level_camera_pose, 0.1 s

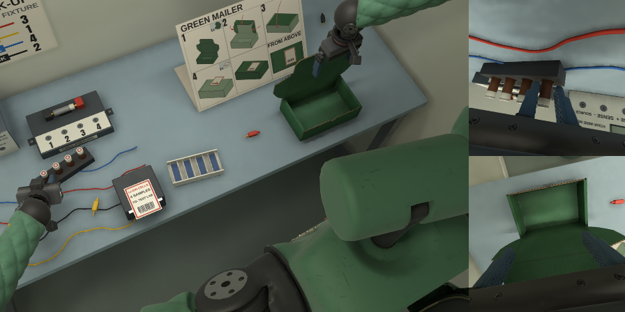R 358 1233 913, 0 100 0, -87 0 -49, 110. L -470 1412 602, -14 64 75, -98 0 -18, 25. Base. Camera 2319, 5 90 44, 100 -6 0
R589808478500600500413500451110 L383853401486564575402500482025 B500500500

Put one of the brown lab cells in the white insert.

R590808478500600500413500451110 L383852401486565575402500482021
